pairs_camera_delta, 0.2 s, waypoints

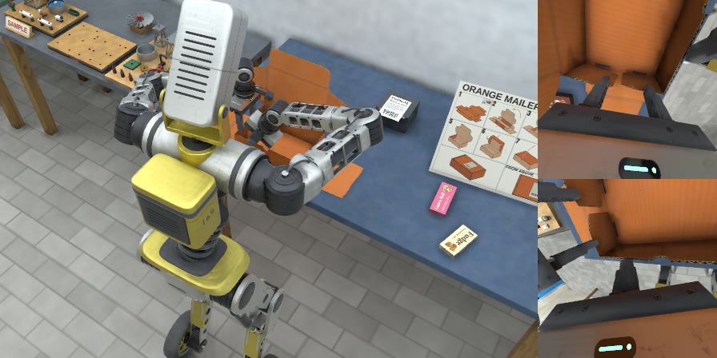R -56 -119 1698, -41 35 84, 72 69 7, 0. L -74 -195 1770, 1 66 75, -56 63 -54, 60. Base. Camera 1285, -1 -66 -75

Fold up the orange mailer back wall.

R: position x=+5 y=+1 z=-1 rotation rx=-1.3 ry=+0.3 rz=-0.3 grip=+1 | L: position x=+1 y=+3 z=+9 rotation rx=+0.1 ry=-0.3 rz=-0.3 grip=-1 | base forward=+0 left=+0 turn_left=+0.0
